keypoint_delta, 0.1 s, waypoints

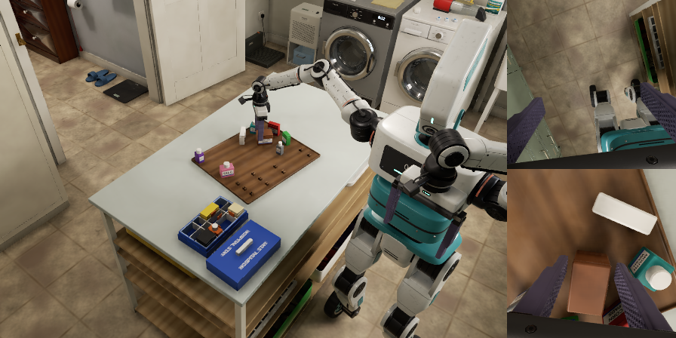R 42 1199 1611, 0 100 0, -16 0 99, 63. L 387 776 654, 0 100 0, -67 0 74, 128. Base. Camera 1259, 1 66 75, 100 -1 0

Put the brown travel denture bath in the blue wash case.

R500500501494499538507500459 L500500500 B500500500
